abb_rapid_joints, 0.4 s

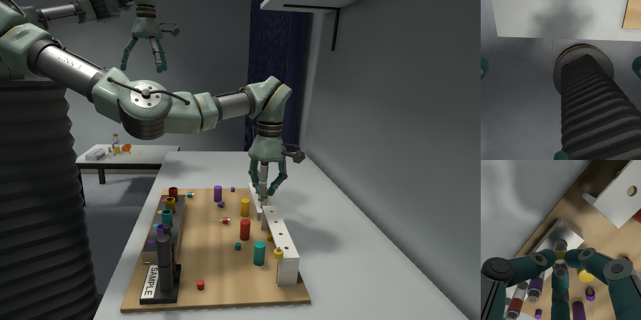R joints 50 43 -24 54 88 -123 -124, 546 -522 82, -1 0 -100, -93 37 0, 10, tips 0 -14 147, 11 6 147, -11 6 146. L joints 106 10 -85 92 -114 119 -46, 452 -25 360, 0 0 -100, 0 -100 0, 142, tips 0 82 147, 71 -41 147, -71 -41 147. Torso joints 481. Base. Camera 76 -1011 400, 58 74 -33, 79 -61 4
T_ROB_R: MoveAbsJ [50.3,42.6,-24.0,54.3,87.8,-122.8,-124.5], vmax, fine, tool0;
T_ROB_R: g_MoveTo 10.5;
T_ROB_R: Set_thumb [0.0,-14.0,146.6];
T_ROB_R: Set_index [11.1,6.5,146.9];
T_ROB_R: Set_middle [-11.5,5.9,146.5];
T_ROB_L: MoveAbsJ [106.0,9.7,-85.2,92.5,-114.3,119.1,-45.9], vmax, fine, tool0;
T_ROB_L: g_MoveTo 142.1;
T_ROB_L: Set_thumb [0.0,82.0,146.6];
T_ROB_L: Set_index [71.1,-41.1,146.5];
T_ROB_L: Set_middle [-71.1,-41.0,146.5];
Set_torso [480.7];
Set_base [0.0,0.0,0.0];

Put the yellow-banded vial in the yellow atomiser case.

T_ROB_R: MoveAbsJ [51.9,44.4,-24.2,59.0,94.5,-130.6,-117.3], vmax, fine, tool0;
T_ROB_R: g_MoveTo 0.0;
T_ROB_R: Set_thumb [0.0,1.0,137.2];
T_ROB_R: Set_index [-8.9,-5.5,132.9];
T_ROB_R: Set_middle [7.6,-4.1,133.5];
T_ROB_L: MoveAbsJ [106.0,9.7,-85.2,92.5,-114.3,119.1,-45.8], vmax, fine, tool0;
Set_base [0.0,-0.1,0.0];
